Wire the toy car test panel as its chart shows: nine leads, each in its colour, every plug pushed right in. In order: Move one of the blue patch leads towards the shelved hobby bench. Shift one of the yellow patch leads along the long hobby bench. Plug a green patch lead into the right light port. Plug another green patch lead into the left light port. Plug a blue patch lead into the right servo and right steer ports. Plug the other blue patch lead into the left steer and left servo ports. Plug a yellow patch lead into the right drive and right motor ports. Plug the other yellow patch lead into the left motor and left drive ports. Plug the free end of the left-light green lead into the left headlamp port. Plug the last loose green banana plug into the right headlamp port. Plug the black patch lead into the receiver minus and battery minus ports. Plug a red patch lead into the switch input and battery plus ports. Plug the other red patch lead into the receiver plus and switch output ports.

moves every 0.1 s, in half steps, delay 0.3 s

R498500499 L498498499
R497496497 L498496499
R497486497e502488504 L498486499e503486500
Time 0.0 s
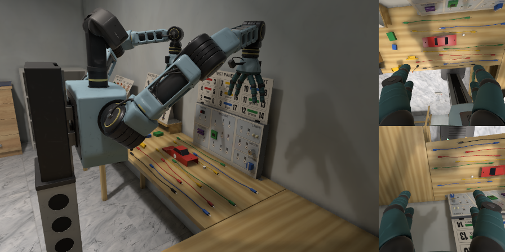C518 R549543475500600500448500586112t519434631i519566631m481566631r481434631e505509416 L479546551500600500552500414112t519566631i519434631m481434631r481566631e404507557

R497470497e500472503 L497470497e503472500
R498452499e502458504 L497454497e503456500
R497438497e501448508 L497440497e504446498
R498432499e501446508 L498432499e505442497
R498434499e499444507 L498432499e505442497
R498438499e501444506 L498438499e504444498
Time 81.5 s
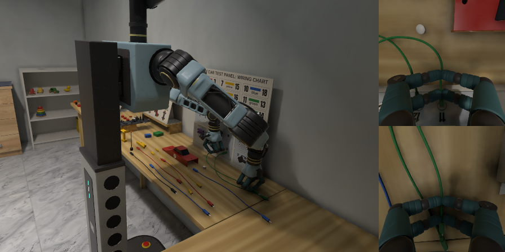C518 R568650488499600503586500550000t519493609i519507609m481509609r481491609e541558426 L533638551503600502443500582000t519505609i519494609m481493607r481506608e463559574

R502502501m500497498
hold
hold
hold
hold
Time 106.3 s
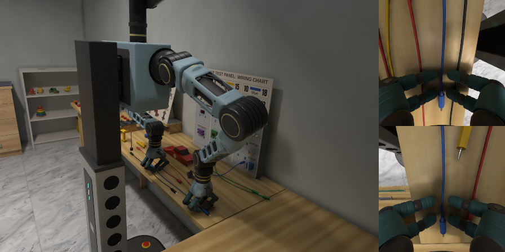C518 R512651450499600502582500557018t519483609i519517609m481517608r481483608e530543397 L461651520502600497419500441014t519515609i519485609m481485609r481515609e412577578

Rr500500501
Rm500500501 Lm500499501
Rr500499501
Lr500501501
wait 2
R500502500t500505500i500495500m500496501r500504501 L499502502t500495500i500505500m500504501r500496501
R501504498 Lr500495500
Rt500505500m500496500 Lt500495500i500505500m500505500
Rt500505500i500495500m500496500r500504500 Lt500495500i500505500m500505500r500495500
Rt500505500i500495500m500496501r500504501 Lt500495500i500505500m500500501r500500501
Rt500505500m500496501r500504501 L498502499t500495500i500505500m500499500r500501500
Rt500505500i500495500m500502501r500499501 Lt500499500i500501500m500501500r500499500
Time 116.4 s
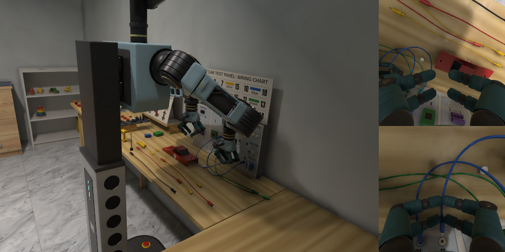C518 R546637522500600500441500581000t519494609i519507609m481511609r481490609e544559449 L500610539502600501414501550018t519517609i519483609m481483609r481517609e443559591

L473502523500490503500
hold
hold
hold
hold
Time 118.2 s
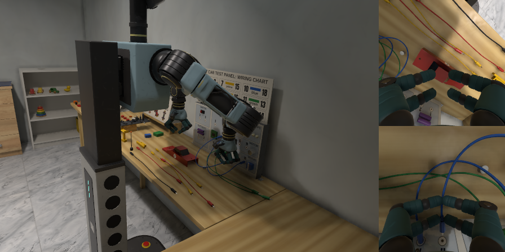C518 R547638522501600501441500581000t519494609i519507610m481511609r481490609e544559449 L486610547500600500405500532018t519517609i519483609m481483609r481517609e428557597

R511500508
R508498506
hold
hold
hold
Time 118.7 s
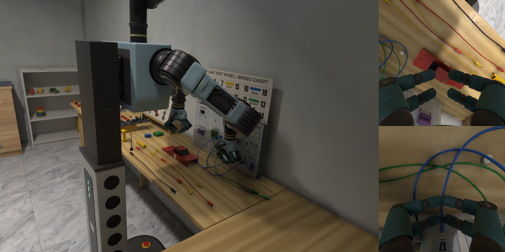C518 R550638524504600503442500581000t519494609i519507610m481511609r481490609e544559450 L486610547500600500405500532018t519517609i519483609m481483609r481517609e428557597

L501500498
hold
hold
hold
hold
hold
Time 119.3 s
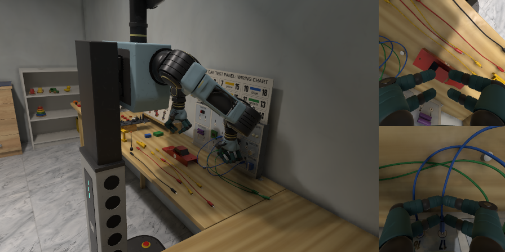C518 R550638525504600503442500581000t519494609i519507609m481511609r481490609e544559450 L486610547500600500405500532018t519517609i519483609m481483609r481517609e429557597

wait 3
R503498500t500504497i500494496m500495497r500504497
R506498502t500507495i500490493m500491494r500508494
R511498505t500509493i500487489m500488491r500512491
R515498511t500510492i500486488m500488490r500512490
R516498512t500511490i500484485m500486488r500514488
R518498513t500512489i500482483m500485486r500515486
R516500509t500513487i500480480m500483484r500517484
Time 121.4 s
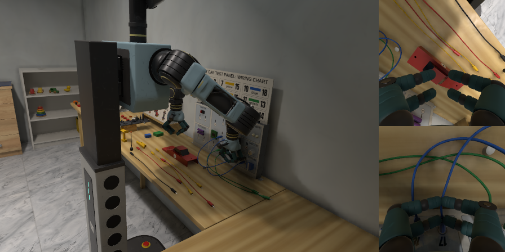C518 R553637526505600503442500581003t519490607i519509607m481511607r481490607e544559452 L480615549500600499401500515018t519517609i519483609m481483609r481517609e421558598

R430464434498524503500 L412562529498428499500
R414476415498538503500t500501500r500501500 L419564530498434499500
R407486404496546505500e493498418 L431564526498442499500
R402492401498552506500e487498419 L449566519498458499500
R400496402497560508500 L466564512500472500500
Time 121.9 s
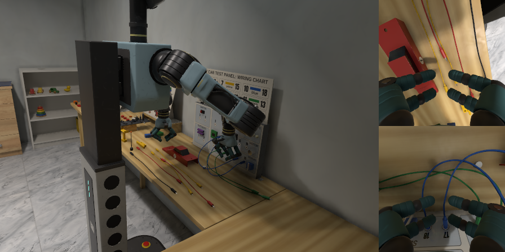C518 R543630517504600502451500587019t519482609i519517609m481518609r481482609e545558441 L463627555501600498406500466018t519517609i519483609m481483609r481517609e401554598

R399500408497574508500 L481556506500486500500
R400504417498588506500 L492542501
R405508430500600507500 L496526499500498500500
R413510443501608506500
R421510452501612506500
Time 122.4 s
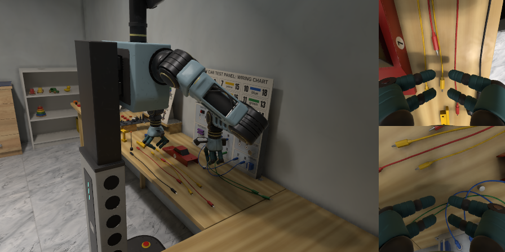C518 R524629499501600500493500600018t519483609i519517609m481518609r481483609e541558426 L456640557502600497415500448018t519517609i519483609m481483609r481517609e396554596

R428510457500612503500
R432512458500610503500
R436514458502604501500e463514463
R448530462502588501500e466512468
R460546470502568501500
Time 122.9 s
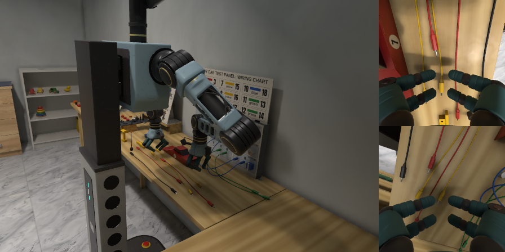C518 R509631489499600501558500582018t519483609i519517609m481518609r481483609e535562418 L456641557502600497415500448018t519517609i519483609m481483609r481517609e396555596

R477552481502542501500
R488548489
R494530495
R497516498
hold
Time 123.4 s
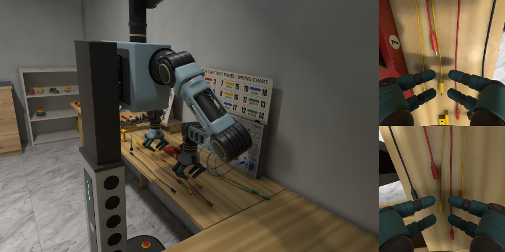C518 R500638483499600503591500542018t519483609i519517609m481518609r481483609e528565413 L456641557502600497415500448018t519517609i519483609m481483609r481517609e396555596

hold
hold
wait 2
R498516499 L497516500500496500500
R497532498 L497532500
R497544498 L497544500500494500500
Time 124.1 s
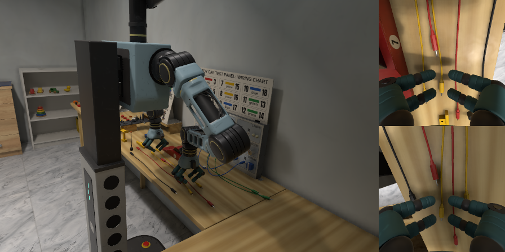C518 R500641483499600503591500541018t519483609i519517609m481518609r481483609e527566412 L456641557502600497415500448018t519517609i519483609m481483609r481517609e396555596

R498542499 L497542500
R498538499 L499538502
R498532499 L499532502
R498522499 L498522499
hold
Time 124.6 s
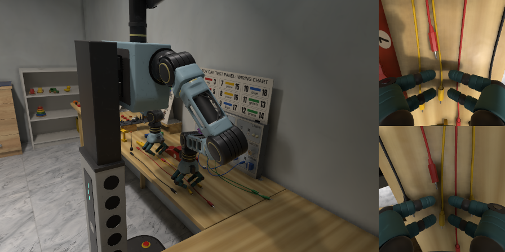C518 R500648483499600503591500541018t519483609i519517609m481518609r481483609e525568413 L456648558502600497416500445018t519517609i519483609m481483609r481517609e397557594

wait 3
Rr500500501 Lr500501501
hold
Lm500499501
hold
Rm500499501
Rr500499501
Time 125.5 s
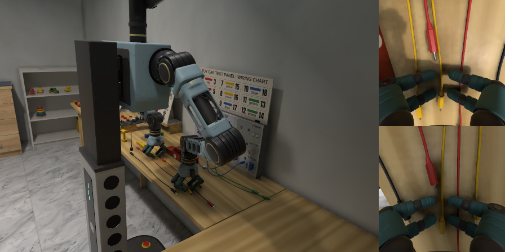C518 R500651483499600503591500541018t519483609i519517609m481517609r481483609e524569414 L456651558502600497416500445018t519517609i519483609m481483609r481517609e398559593

Lr500502501
R500502497t500505500i500495500m500495500r500505500 Lt500495500i500505500m500504501r500496501
R500504497 L498504499m500505500
Rt500505500i500495500m500495500 Lt500495500i500505500r500495500
Rt500505500i500495500m500496501r500504501 Lt500495500i500505500m500505500r500495500
Rt500505500i500495500m500496501r500504501 Lt500495500i500505500m500504501r500496501
Rt500505500i500495500m500501501r500500501 Lt500495500i500505500m500504501r500496501
Rt500505500i500495500r500498501 Lt500495500i500505500m500499501r500501501
Rt500505500i500495500 Lt500495500i500505500
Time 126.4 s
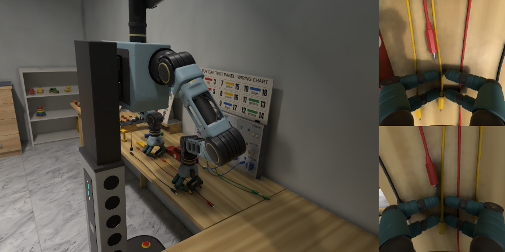C518 R500651483499600503591500541006t519489609i519511609m481511608r481489608e524569414 L456651558502600497416500445006t519511609i519489609m481489608r481511608e398559593

Rt500505500i500495500 Lt500495500i500505500
Rt500506500i500495500 Lt500494500i500505500
Rt500501499i500498499m500499500r500501500 Lt500498498i500502498m500501499r500499499
R500504500t500503497i500495496m500496498r500504498 Lt500497497i500505496m500505498r500495498
Ri500494496m500495498r500505498 Li500506496
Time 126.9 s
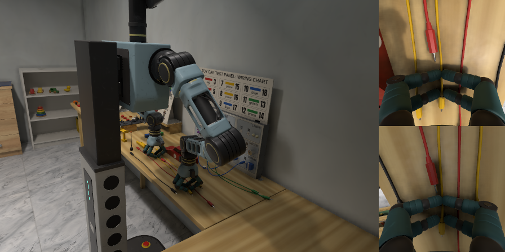C518 R500651483499600503591500541000t519494610i519508610m481512609r481488609e524569414 L456651558502600497416500445000t519506610i519492610m481489609r481511609e397559593

Rt500504497
hold
hold
R496482505 L504482495e504492508
R493462510i500495497m500498499 L507462488i500505497
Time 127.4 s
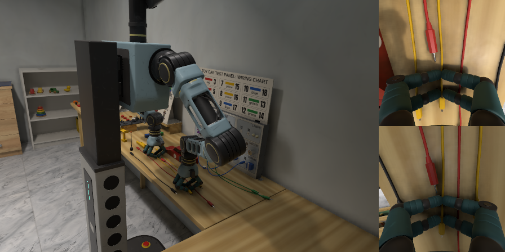C518 R500651483499600503591500541000t519495610i519507610m481509608r481490608e524569414 L456651558502600497416500445000t519506610i519492609m481491608r481509608e398559593

R494436515496496502500t500503498i500496497m500499499r500501499 L511436481500502500500i500504497m500502499r500498499
R501420513494490505500 L516418475500506500500t500497498
R515402506489478509500 L524402471500512500500
R531390498483466513500e548466515 L532388466502520501500
R543378492481456516500e557458517 L539378464500524507500
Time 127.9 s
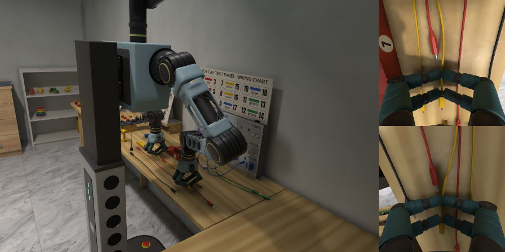C518 R499645485498600502591501542000t519494610i519507610m481510608r481490608e525569414 L457645556502600497416500445000t519506610i519492610m481491609r481509608e398558594

R550372489481450519500e557452520 L541372461501528513500
R551370488482448521500m500498499r500502499 L543370462499530519500
R554372487483448523500 L545372459497532520500
R557378487489446522500 L555380459499538512500
R564390487499442519500 L571392458500544500500e626494501
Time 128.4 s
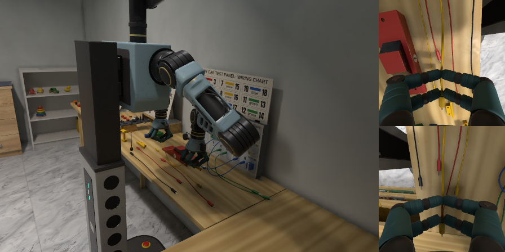C518 R507619484489599489575516565000t519494610i519508610m481510608r481490608e536560417 L465619549497600497409496460000t519506610i519492610m481491609r481509609e407557597

R571412488511438515500 L588414458501554488500e626478501
R575436488518438509500 L604436460501562481500e622472495
R579462491523438502500 L614460462499568484500i500504498
R578480492524440495500 L619476466500570490500
R578490492523440489500 L622486468501570496500
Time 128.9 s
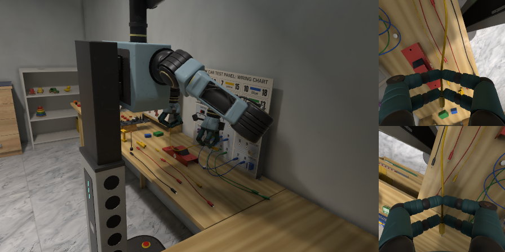C518 R520599481483597484541522589000t519494610i519508610m481510608r481490608e542549415 L480599541496600499401496490000t519506610i519492610m481491609r481509609e431557597

R576496494521442485500 L623492471500570497500i500505497
R578498492520442483500 L624494472500570497500
R576498494520442483500 L623494474500570497500
R572498496515444486500 L617496479500566497500
R564500500509448491500 L605498485500560497500
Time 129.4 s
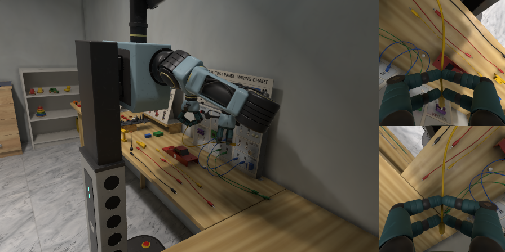C518 R535596480492599493506507600000t519494610i519508610m481510608r481490608e542541408 L502596535499600499406499533000t519506610i519492610m481491609r481509609e449554591

R551502505502456497500 L587506499501548496500
R539504514501464498500 L572514510501540496500
R527506520501470498500 L558520523500530497500
R518508526501472498500 L548524530500526497500
R512508524498476499500 L538524530500520497500
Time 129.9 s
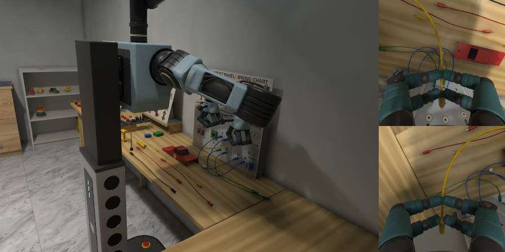C518 R549597480499600500470500595000t519494610i519508610m481510608r481490608e540536404 L525596532499600500428499569000t519506610i519492610m481491609r481509609e465548581

R509508521498480499500 L530522527500516497500
R505504514 L519514519
R501502508501494498500
hold
hold
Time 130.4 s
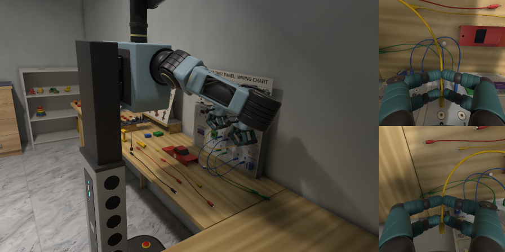C518 R553599485500600499453500588000t519494610i519508610m481510608r481490608e543540409 L534601537500600500440500580000t519506610i519492610m481491609r481509609e469546577

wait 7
R496498499
L494498501
hold
R497498500
L497498500
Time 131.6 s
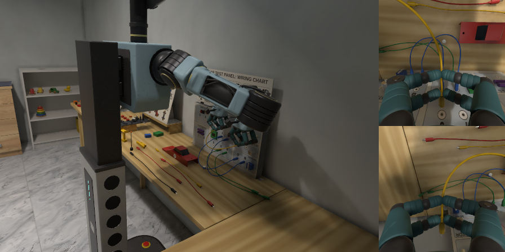C518 R553599485500600500452500588000t519494610i519508610m481510608r481490608e543541410 L535601538500600500441500581000t519506610i519492610m481491609r481509609e469546577

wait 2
L504500505501502498500
L510500510502502497500
L515500513
L515500513502502497500
L512500511
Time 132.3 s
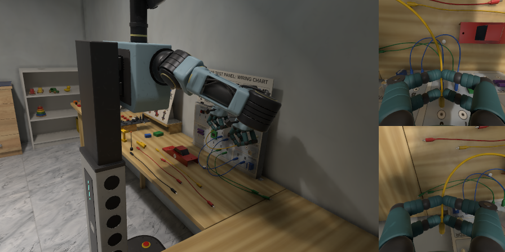C518 R553599485500600500452500588000t519494610i519508610m481510608r481490608e543541409 L535601538500600500441500581000t519506610i519492610m481491609r481509609e469546578

L510500510
hold
L502498504
hold
hold
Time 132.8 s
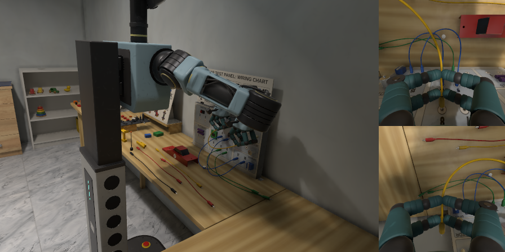C518 R553599485500600500452500588000t519494610i519508610m481510608r481490608e543541409 L538602540502600501442500581000t519506610i519492610m481491609r481509609e470546577

hold
L501498506t500494495i500509493m500507495r500493495
L504496508t500489490i500516486m500514488r500486488
L509496511t500484484i500523476m500521479r500480479
L514498515t500484483i500523473m500521477r500479477
L517500515t500484484i500523474m500520479r500480479
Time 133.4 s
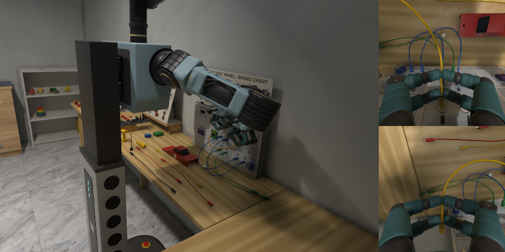C518 R553599485500600500452500588000t519494610i519508610m481510608r481490608e543541410 L538601541502600501442500581000t519505609i519493609m481492608r481508608e470545577

L518498516
L517498515
hold
hold
hold
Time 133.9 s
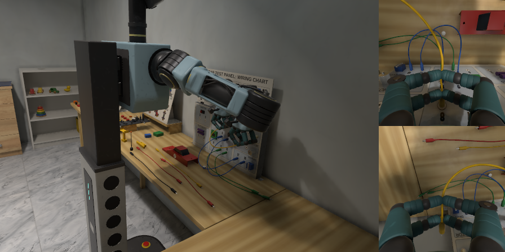C518 R553598485500600500452500588000t519494610i519508610m481510608r481490608e543541410 L540601542502600501442500582000t519505609i519494609m481493607r481507607e471545575

L509500511
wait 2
R496510519499498502500 L506500509t500486486i500521477m500518481r500482481
R488522536499494502500 L502500507t500496493i500510488m500508491r500491491
R480540562500490500500 L500498503t500508499i500495498m500495500r500505500
R471554580500486500500 L497496500t500512501i500489500m500490502r500510502
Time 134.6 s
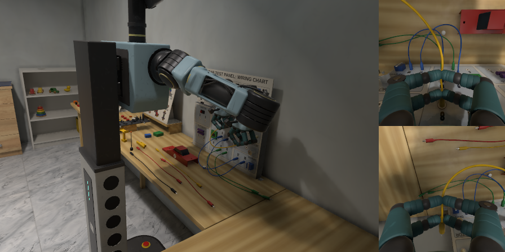C518 R553598485500600500452500588000t519494610i519508610m481510608r481490608e543541410 L540601542502600501442500582000t519505609i519494609m481493607r481507607e471545575

R468560588500484500500 L494488498t500513502i500487501m500488502r500512502
R469558586500484500500 L490478497t500508502i500490502m500490503r500512503
R480550575501486498500 L475462487500498500500t500502500i500496501m500496501r500505501
R494542562501490498500 L458452476500494500500r500501500e493486520
R513536549 L433456463499484502500t500499500i500501500m500501500r500498500
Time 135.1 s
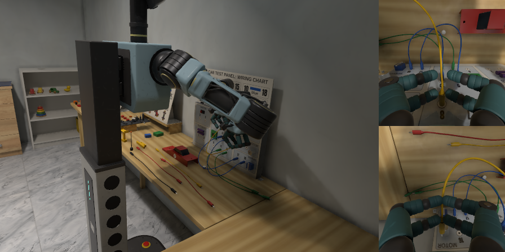C518 R549608498499600500446500584000t519494610i519508610m481510608r481490608e544550420 L541601542502600501442500581016t519517609i519484608m481485608r481515608e471545576

R526532542 L409472455499472502500
R530528534501498498500 L391484450498462503500
R526522526 L382492448498456503500
R517512515 L377496455498454503500
L376498466498452503500e456520533
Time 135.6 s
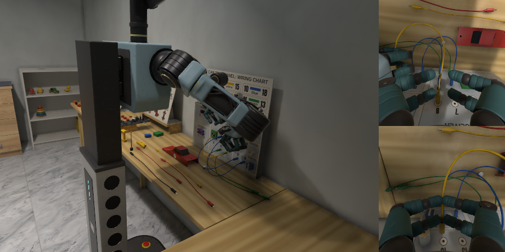C518 R550616510499600499441500581000t519494610i519508610m481510608r481490608e545557433 L530593536502600501434500575018t519517609i519483609m481483609r481517609e468544580

L380504491498452503500e447506545
L387508516498454503500e437500553
R499498502 L402510535498460503500
L421512544498468503500
L442510542500476503500
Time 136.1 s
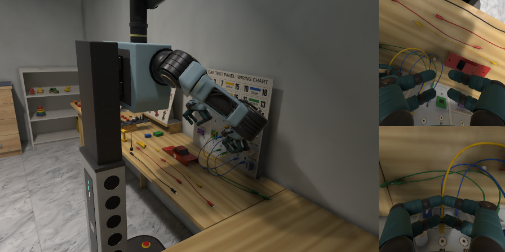C518 R553619512500600500441500580000t519494610i519508610m481510608r481490608e545558437 L504593530502600500412501548018t519517609i519483609m481483609r481517609e456549589

L461508533500484503500
L477504521500490503500
hold
hold
hold
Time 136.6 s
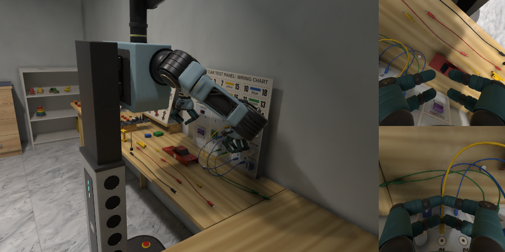C518 R553619513500600500441500580000t519494610i519508610m481510608r481490608e545558437 L493595537500600500406500533018t519517609i519483609m481483609r481517609e445549596

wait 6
R504500505500502500500
R510500510
R515500513501502498500
R515500513501502498500
R512500511
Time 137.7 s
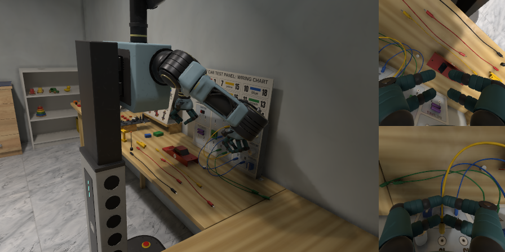C518 R553619513500600500441500581000t519494610i519508610m481510608r481490608e545558437 L492595538500600500405500532018t519517609i519483609m481483609r481517609e444549596

R511498508
hold
hold
hold
hold
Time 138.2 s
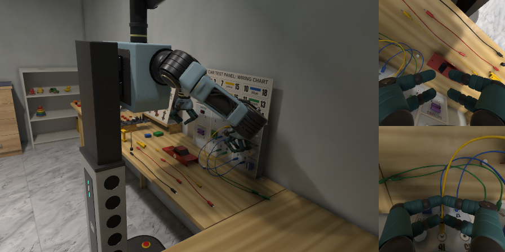C518 R556619515500600500442500581000t519494610i519508610m481510608r481490608e545558440 L492595538500600500405500532018t519517609i519483609m481483609r481517609e444549596

hold
R503498502t500505496i500493495m500496497r500504497
R506496505t500507494i500489492m500492494r500508494
R510496507t500510491i500485487m500488490r500512490
R513498509t500512489i500482484m500485487r500515487
R516498512t500513489i500482483m500485487r500515487
R518500513t500511491i500484486m500488490r500512490
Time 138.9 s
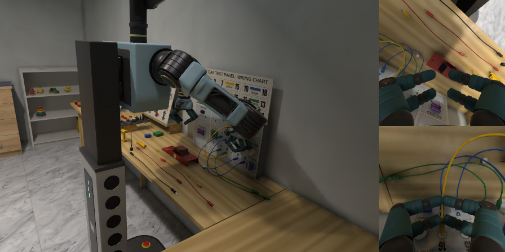C518 R557619516500600500442500581000t519495609i519507609m481509608r481491608e545558440 L492595538500600500405500532018t519517609i519483609m481483609r481517609e444549596

R516500512t500509493i500487489m500491493r500509493
Ri500486489r500509493
Rt500510492i500486488m500490492
Ri500485488r500510492
Ri500485487
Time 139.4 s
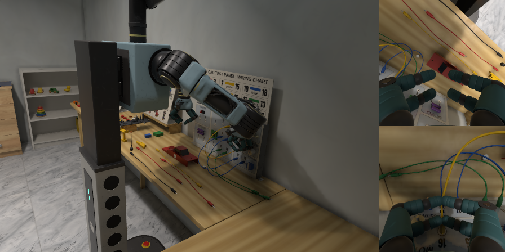C518 R559619517500600500442500581000t519495609i519506609m481507607r481493607e545558442 L492595537500600500405500532018t519517609i519483609m481483609r481517609e444549596

Rt500511491i500484486m500489491r500511491
hold
Rt500511490i500483485m500488490r500512490
R508500506t500509491i500485487m500490491r500510491
R505500504t500501496i500495494m500497497r500503497
R502498501t500491499i500506499m500507501r500493501
R498494499t500488500i500511500m500510502r500490502
R495486496t500488501i500513501m500511503r500489503
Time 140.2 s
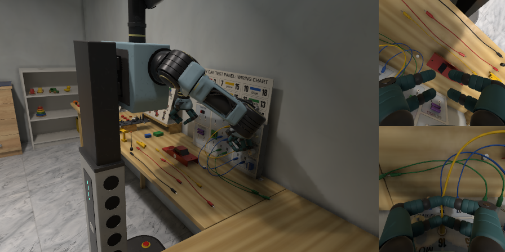C518 R559619517501600501442500581000t519495609i519506609m481507607r481493606e545558442 L492595537500600500405500532018t519517609i519483609m481483609r481517609e444549596

R488476493t500494501i500508501m500510503r500492503
R470464483500504500500m500504501r500497501e506486482
R447454471500510500500m500501500
R418458462499522502500m500499500
R396472456499534502500
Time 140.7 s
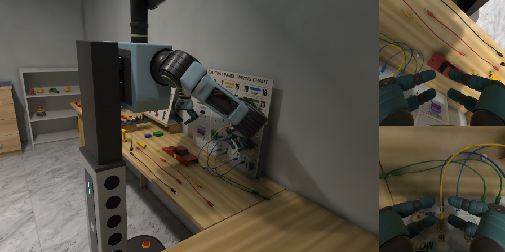C518 R558617517501600501442500581019t519482609i519517609m481518609r481482609e545557441 L493595538500600500405500532018t519517609i519483609m481483609r481517609e444549596

R378486453499544502500m500499500
R368494450499550502500
R368504450499560502500
R371518453498574503500
R386536459499588504500
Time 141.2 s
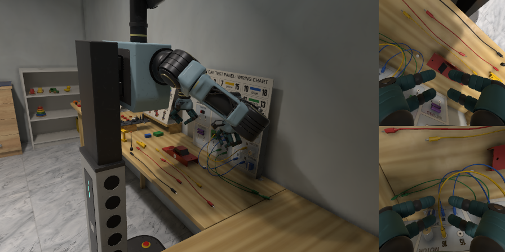C518 R541610509501600501458500591019t519482609i519518609m481518609r481482609e544557433 L492595538500600500405500532018t519517609i519483609m481483609r481517609e444549596

R408550467499600504500
R430562474501606506500
R445568477502610504500
R455572480502608504500
R461572479500606503500
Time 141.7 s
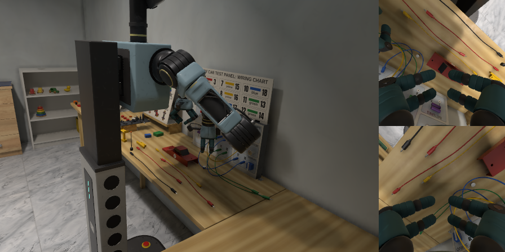C518 R517617500499600500521500598019t519482609i519518609m481517609r481482609e535566426 L492595538500600500405500532018t519517609i519483609m481483609r481517609e444549596

R467574481502592501500
R476576485502570501500
R484572491503544500500e474514488
R492560494502524501500
R495542496
